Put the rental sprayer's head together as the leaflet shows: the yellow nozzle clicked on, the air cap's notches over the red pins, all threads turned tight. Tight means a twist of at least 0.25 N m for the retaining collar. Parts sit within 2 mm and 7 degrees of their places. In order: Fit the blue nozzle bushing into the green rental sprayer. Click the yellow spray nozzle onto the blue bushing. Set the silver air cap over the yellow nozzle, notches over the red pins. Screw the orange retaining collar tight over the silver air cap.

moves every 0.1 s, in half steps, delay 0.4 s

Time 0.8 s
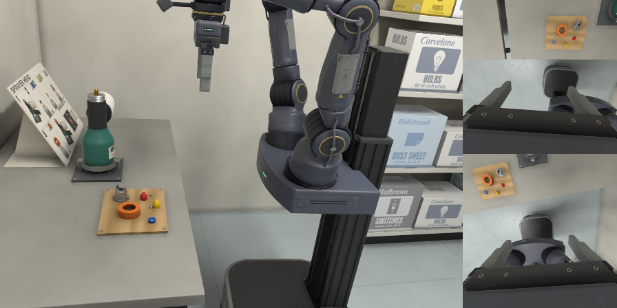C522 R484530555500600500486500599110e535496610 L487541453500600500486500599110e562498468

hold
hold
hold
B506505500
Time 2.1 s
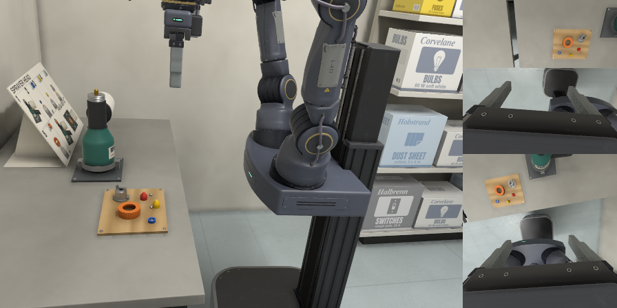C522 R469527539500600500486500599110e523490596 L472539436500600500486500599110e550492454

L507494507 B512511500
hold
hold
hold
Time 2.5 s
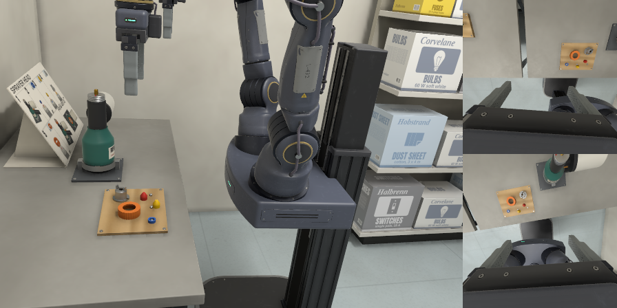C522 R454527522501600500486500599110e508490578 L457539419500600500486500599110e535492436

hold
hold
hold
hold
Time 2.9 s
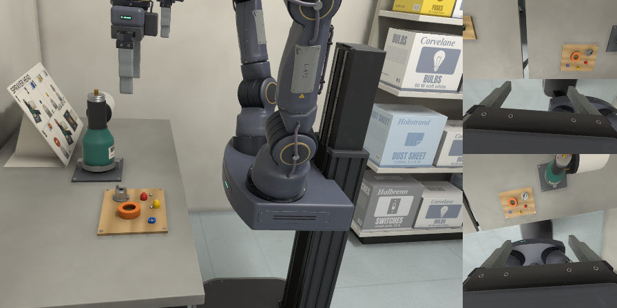C522 R454527521500600500486500599110e506490576 L457538419500600500486500599110e533492433

R503516492500500500496 L508498488
R502538479500500500488 L516498470
R505564463 L525498450
R508582452500502500479 L530498441
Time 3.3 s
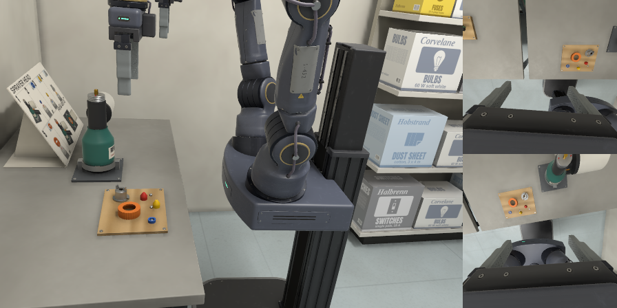C522 R453527520500600500486500599110e505490575 L456538418500600500486500599110e532492433

R507594445 L528498448
R507596445499502501490 L520500463
R507598445 L511498482
R507598445499500501491
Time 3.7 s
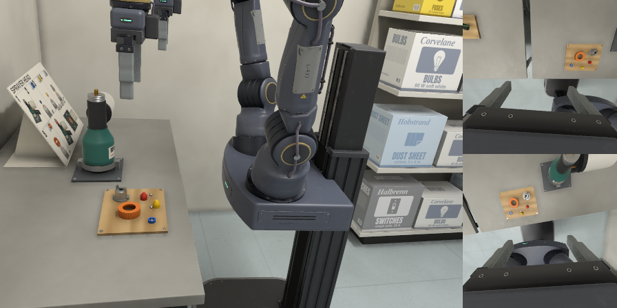C522 R454537515500600500486500599097e504490574 L459538411500600500486500599110e533492433

R507598445
R507598445500502500492
R507596445
R505598444499502501491
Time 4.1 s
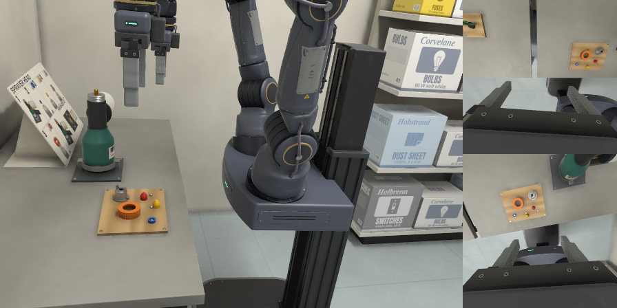C522 R455557503500600500488500599073e500491568 L463538404500600500486500599110e534493433

R505598444
R507598445497502500491
R507598445
R505596446499502501493
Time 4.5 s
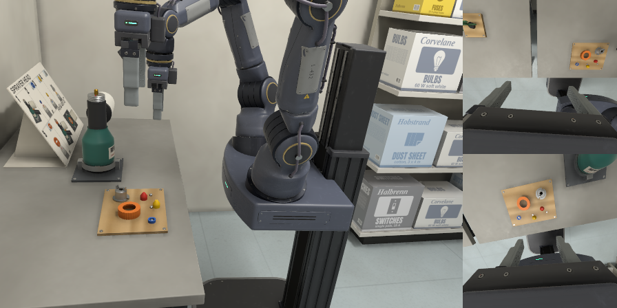C522 R456578491500600501488499599056e493493557 L463538404500600500486500599110e534493433

R507600445
R507600448500500500493
R505596455
R503596465499502501500
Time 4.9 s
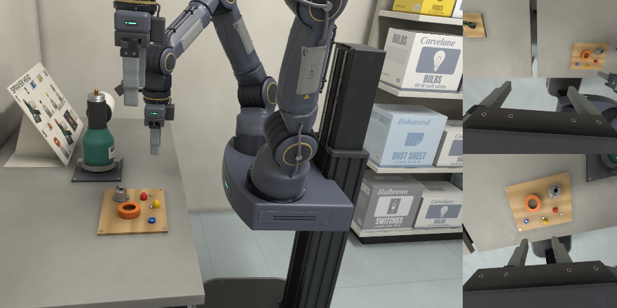C522 R457598480500600500490500599039e486499543 L463538404500600500486500599110e534492433

R502578479
R502552490
R501526499 L503498503
hold
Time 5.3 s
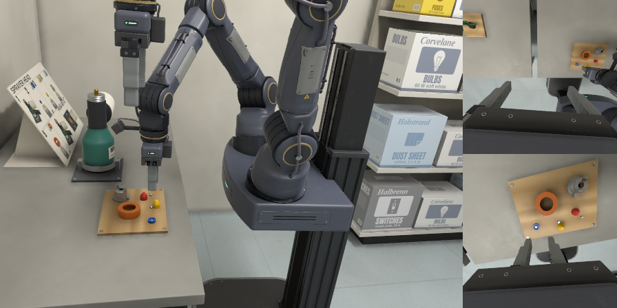C522 R458619469500600501490499600031e480509527 L463538404500600500486500599110e535492433

hold
hold
hold
hold
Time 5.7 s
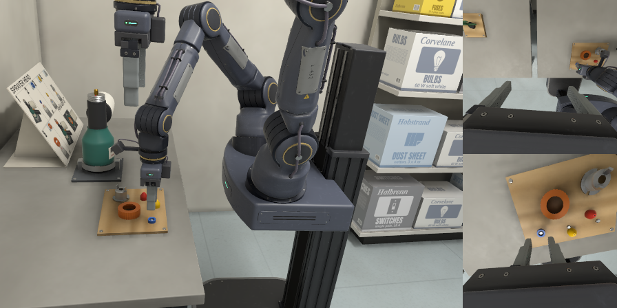C522 R458629467500600500491500600031e478516520 L463538404500600500486500599110e535492433

R503496503 L504498504
hold
L503496506
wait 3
R501516504
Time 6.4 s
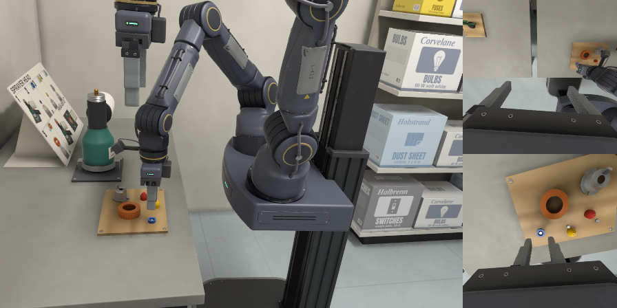C522 R458629467500600500491500600031e478516520 L463539404500600500486500599110e535492433

R501536504
R501550504
R501548504
R501540504
R501528501
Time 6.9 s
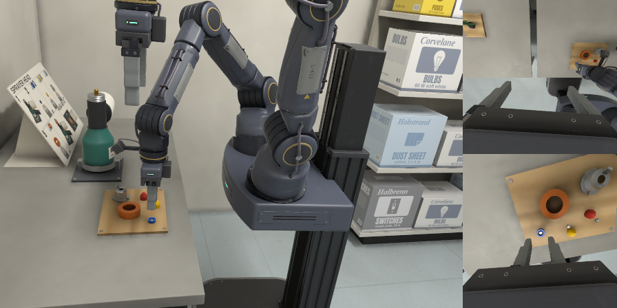C522 R458630467500600500491500600031e478516520 L463538404500600500486500599110e535492433

R501512501
hold
hold
R501498501499500499484
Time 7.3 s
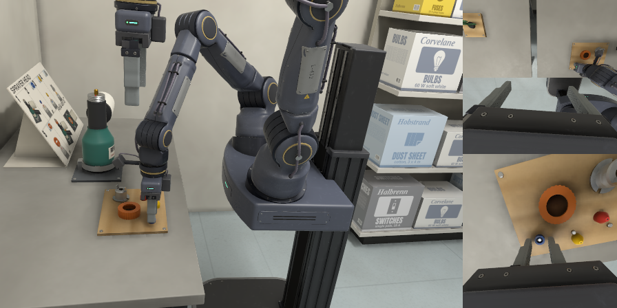C522 R458640468500600500491500600031e476522516 L463538404500600500486500599110e535492433

hold
hold
hold
hold
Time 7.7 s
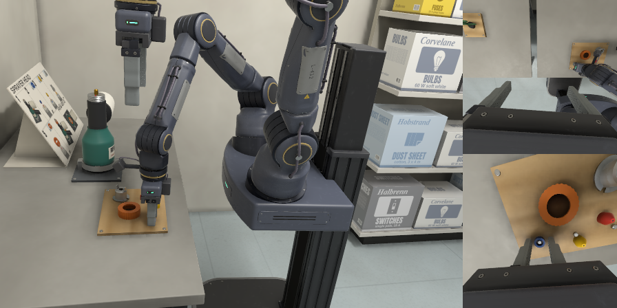C522 R458642468500600500491500600031e475523515 L463538404500600500486500599110e535492433

hold
R501498501500500500494
hold
hold
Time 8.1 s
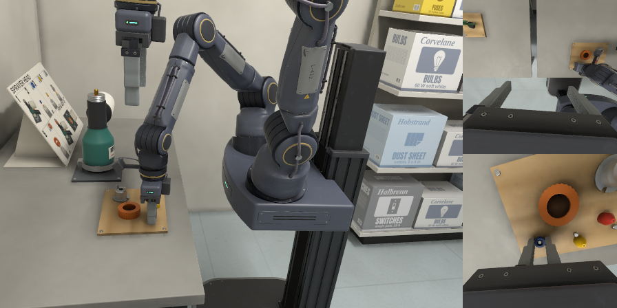C522 R458642468500600500491500600020e475523516 L463538404500600500486500599110e535492433

R501480501500504500500
R500456503500506500500
R495428510500510500500
R488408519500514500500
R473404536501516501500 L503498503
R459410550500518500500e504456567
R450422564500516500500e497464571
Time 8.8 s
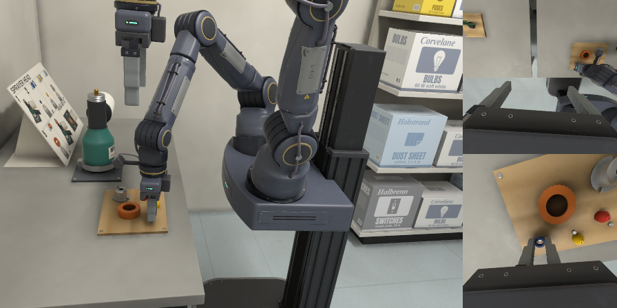C522 R458638468501600500493500600020e476520517 L463538404500600500486500599110e535492433

R444428570500516500500
R444432572501516499500
R443434574501516499500
R443436574500514500500
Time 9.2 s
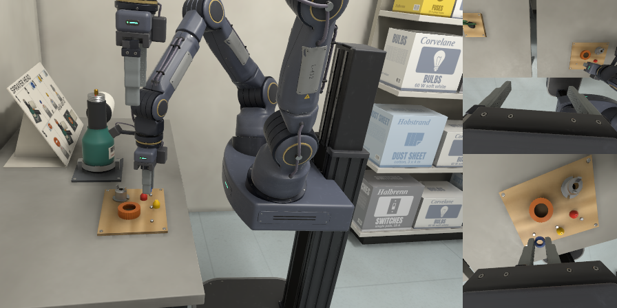C522 R453619474500600500504500600020e479510528 L463538404500600500486500599110e535492433

R441436572501514501500
R440432574501516501500
R441434572500516500500
R444436572500516500500
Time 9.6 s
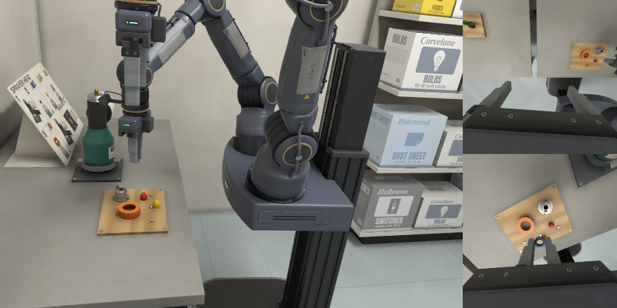C522 R441605488501600500515500599020e479504542 L463538404500600500486500599110e535492433

R443434574500516500500
R443432574500514500500
R441434575500514500500
R440442576501514501500
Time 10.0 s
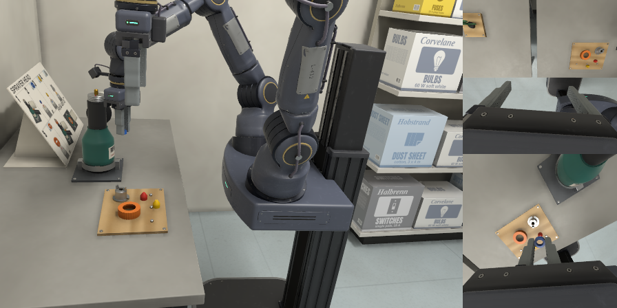C522 R428592503500600500526500597020e480501553 L463538404500600500486500599110e535492433

R438450578501516501500
R435462581501516501500
R437476579500516500500
R452490563500514500500
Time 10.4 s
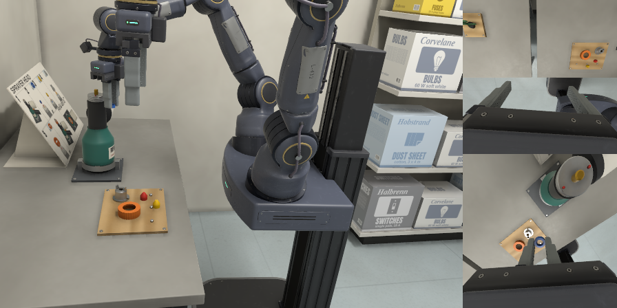C522 R416578518501600499536500593020e480500560 L463538404500600500486500599110e535492433

R468498542500510500500
R485502522
hold
hold
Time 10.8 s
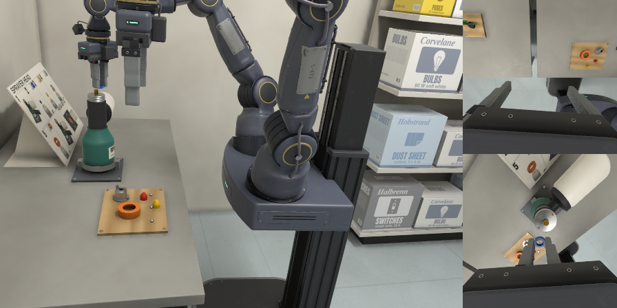C522 R403570534500600500546500589020e475503563 L463538404500600500486500599110e535492433

hold
hold
hold
hold
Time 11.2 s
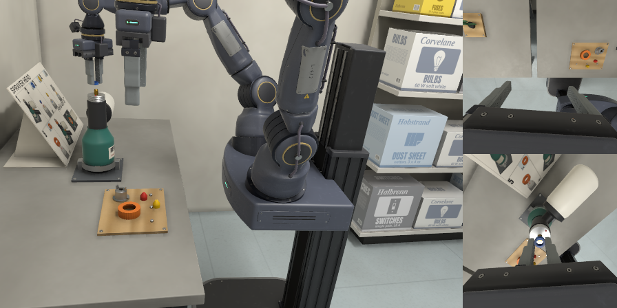C522 R398570539501600500550500587020e473505564 L463538404500600500486500599110e535492433

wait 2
R506508497
R509516498
R507522499
R504522502
R501522501
R501520501
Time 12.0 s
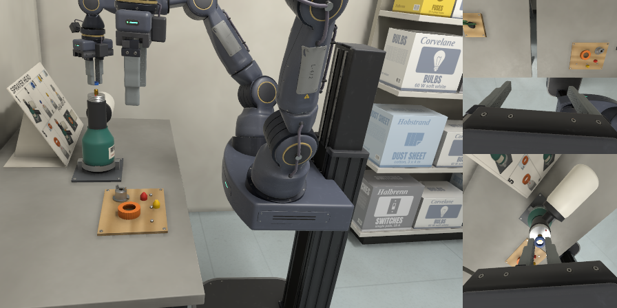C522 R398571539501600500550500587020e473505564 L463538404500600500486500599110e535492433

R501514501
R503508500500500503511
hold
R504500502500500500500
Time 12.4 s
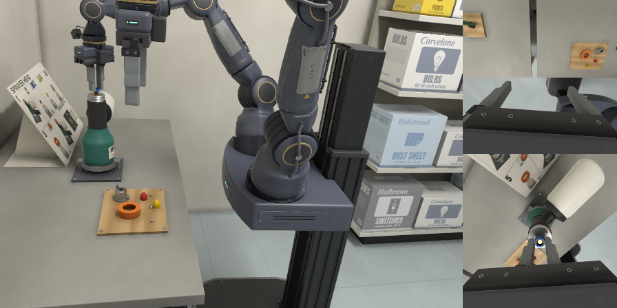C522 R399576538500600500550500587020e473505564 L463538404500600500486500599110e535492433

R501500501
hold
hold
hold
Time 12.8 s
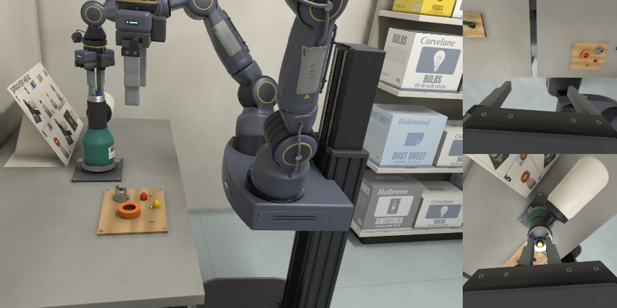C522 R399578538499600500550500587028e473505564 L463538404500600500486500599110e535492433

R501478501500494500500
R504458499500488500500
R519450485500482500500
R537460472500476500500
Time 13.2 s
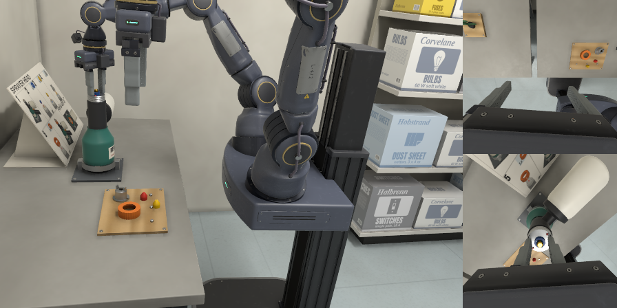C522 R399578538500600500550500587031e472505564 L463538404500600500486500599110e535492433

R553486457500470500500
R563516448500466500500
R569542440500466500500
R571556438500470500500
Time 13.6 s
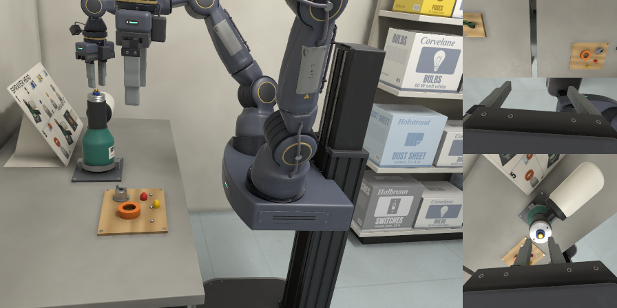C522 R401571536500600500541500591031e474504564 L463538404500600500486500599110e535492433

R572568437500472500500
R571572438499474501500
R569572440497472500500
R569572442499470499500
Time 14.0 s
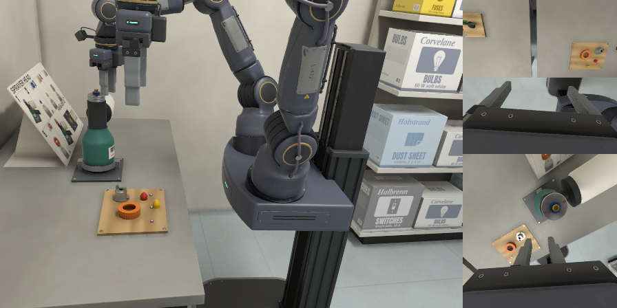C522 R412574527500600500522500598031e480500564 L463538404500600500486500599110e535492433

R568570441500468500500
R568570441500470500500
R568570441500470500500
R569572442500468500500
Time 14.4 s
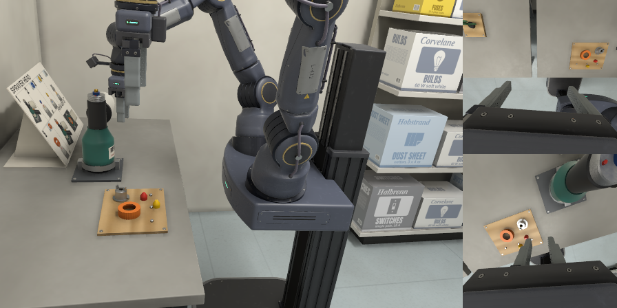C522 R428590512500600500499500600031e482499561 L463538404500600500486500599110e535492433

R565572444500470500500
R566576445499472499500e477528445
R558582450497470500500
R546582461499470501500
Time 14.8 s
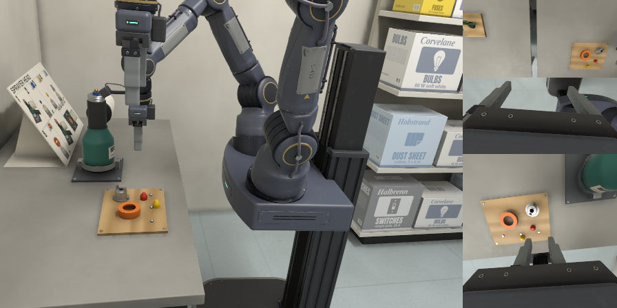C522 R442605500500600501477499597031e480501553 L463538404500600500486500599110e535492433

R531568477500474500500
R516548491500480500500
R504522499
R501506501
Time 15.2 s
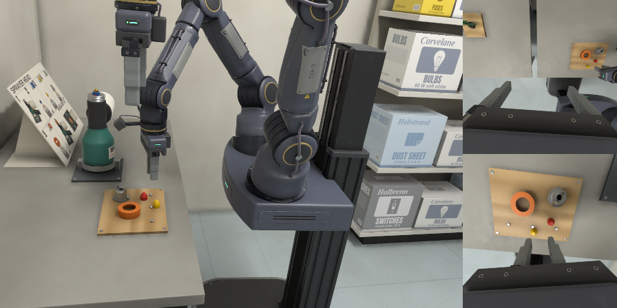C522 R454622489500600500457500590031e476506541 L463538404500600500486500599110e535492433

hold
hold
hold
hold
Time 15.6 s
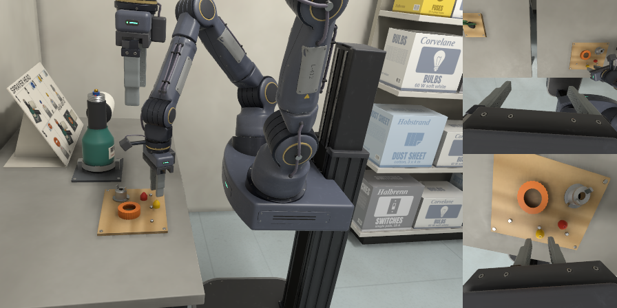C522 R457630487500600500447500585031e473511534 L463538404500600500486500599110e535492433

R500498503
hold
R500498503
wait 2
R501514501
R501530501
R501544501
R501542501
R501536501
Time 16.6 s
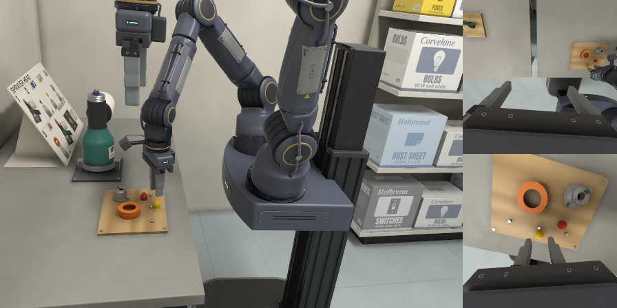C522 R457630487500600500447500585031e473511534 L463538404500600500486500599110e535492433

R501522501
R501510501
hold
hold
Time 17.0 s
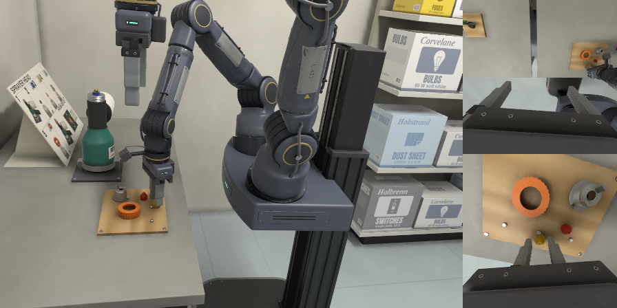C522 R457639487500600500447500585031e471516530 L463538404500600500486500599110e535492433

R501498501499500499480
hold
hold
hold
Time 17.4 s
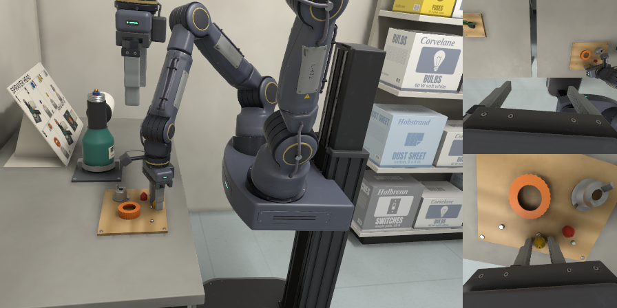C522 R457641487500600500447500585031e470517528 L463538404500600500486500599110e535492433

hold
hold
hold
hold
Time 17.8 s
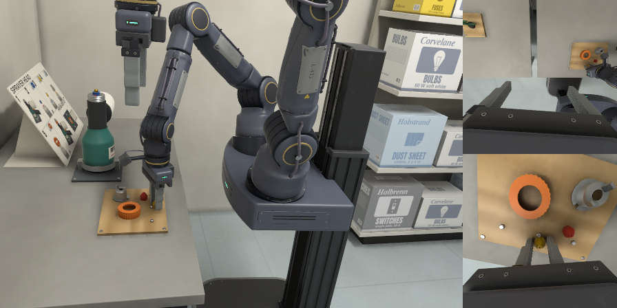C522 R457641487501600500447500585021e470518529 L463538404500600500486500599110e535492433

R501480501
R500458503
R495428507
R487408515
R473400527
R458406541
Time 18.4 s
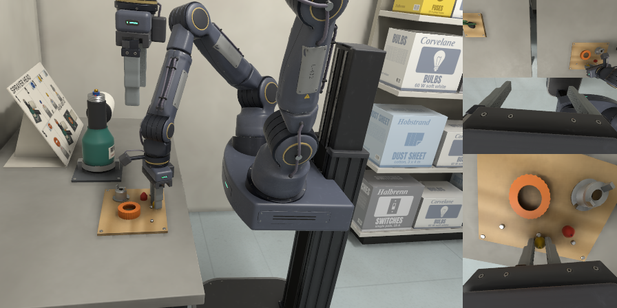C522 R457640487501600500447500585020e470517530 L463538404500600500486500599110e535492433

R447414551
R439420558
R441426560
R438424559
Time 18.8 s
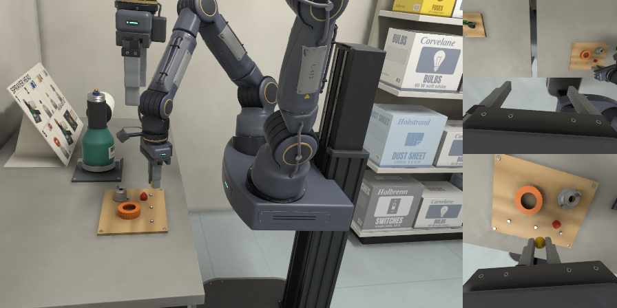C522 R454623489500600500447501585020e474508540 L463538404500600500486500599110e535492433

R438424559
R438426559501500501500
R438426559
R436426561
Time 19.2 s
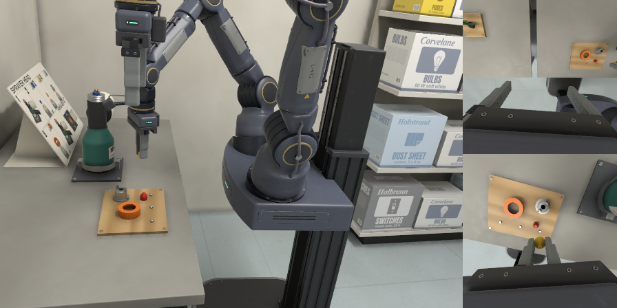C522 R444609499501600499447501585020e477503554 L463538404500600500486500599110e535492433

R436428558
R436430558
R435432562
R433440563
